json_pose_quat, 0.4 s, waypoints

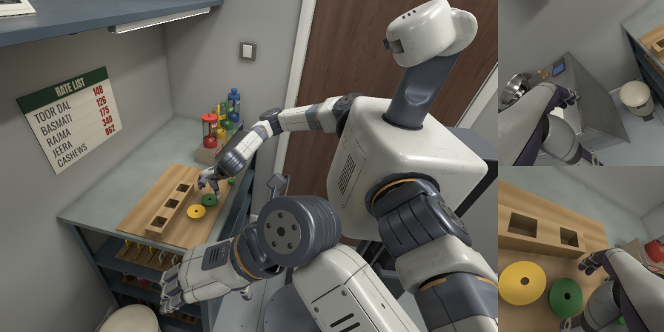R 516 -189 913, 0 0 -100, 77 -63 0, 82, tips 15 -2 125, 23 95 125, 6 95 125, -10 40 66, -21 39 59. L 400 310 1185, 0 0 -100, -100 0 0, 96, tips 15 12 123, 21 -106 124, 4 -106 125, -13 -107 122, -28 -104 102. Base. Camera 350 499 1589, 2 -79 -61, -99 -9 7
{"right": {"position": [0.516, -0.189, 0.913], "rotation": [0.001, 0.904, 0.428, 0.000], "gripper": 0.082, "thumb": [0.015, -0.002, 0.125], "index": [0.023, 0.095, 0.125], "middle": [0.006, 0.095, 0.125], "ring": [-0.010, 0.040, 0.066], "little": [-0.021, 0.039, 0.059]}, "left": {"position": [0.400, 0.310, 1.185], "rotation": [0.000, 0.708, -0.707, 0.000], "gripper": 0.096, "thumb": [0.015, 0.012, 0.123], "index": [0.021, -0.106, 0.124], "middle": [0.004, -0.106, 0.125], "ring": [-0.013, -0.107, 0.122], "little": [-0.028, -0.104, 0.102]}, "base": [0.000, 0.000, 0.000]}

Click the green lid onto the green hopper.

{"right": {"position": [0.517, -0.188, 0.888], "rotation": [-0.005, 0.904, 0.428, 0.001], "gripper": 0.076, "thumb": [0.015, 0.003, 0.124], "index": [0.023, 0.089, 0.125], "middle": [0.006, 0.090, 0.125], "ring": [-0.010, 0.041, 0.065], "little": [-0.022, 0.039, 0.060]}}
